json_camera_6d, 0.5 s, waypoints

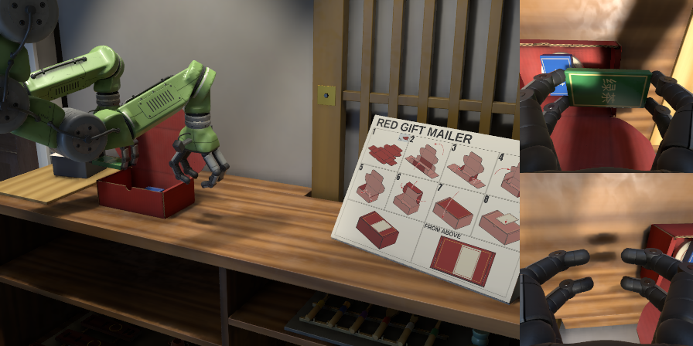R -145 26 1460, -1 92 40, -89 -19 41, 32, tips 18 -24 130, 18 23 130, -18 24 131, -18 -23 130. L -390 -36 1610, 0 95 31, -88 -15 46, 95, tips 19 57 147, 18 -53 147, -18 -54 147, -18 57 146. Base. Camera 572, -2 -95 -31
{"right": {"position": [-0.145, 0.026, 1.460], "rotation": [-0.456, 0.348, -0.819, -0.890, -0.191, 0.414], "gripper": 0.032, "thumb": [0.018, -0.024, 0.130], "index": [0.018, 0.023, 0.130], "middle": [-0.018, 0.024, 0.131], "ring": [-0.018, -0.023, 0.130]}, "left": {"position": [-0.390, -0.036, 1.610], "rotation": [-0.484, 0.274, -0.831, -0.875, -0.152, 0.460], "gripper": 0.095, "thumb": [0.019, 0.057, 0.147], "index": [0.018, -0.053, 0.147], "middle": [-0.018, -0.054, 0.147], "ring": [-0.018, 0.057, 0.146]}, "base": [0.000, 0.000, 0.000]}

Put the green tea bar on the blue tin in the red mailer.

{"right": {"position": [-0.144, 0.026, 1.459], "rotation": [-0.456, 0.348, -0.819, -0.890, -0.192, 0.414], "gripper": 0.033, "thumb": [0.018, -0.025, 0.130], "index": [0.018, 0.023, 0.130], "middle": [-0.018, 0.024, 0.131], "ring": [-0.018, -0.024, 0.130]}, "left": {"position": [-0.301, -0.020, 1.583], "rotation": [-0.487, 0.277, -0.829, -0.874, -0.141, 0.466], "gripper": 0.080, "thumb": [0.019, 0.047, 0.148], "index": [0.018, -0.033, 0.147], "middle": [-0.018, -0.033, 0.147], "ring": [-0.018, 0.032, 0.146]}, "base": [0.000, 0.000, 0.000]}
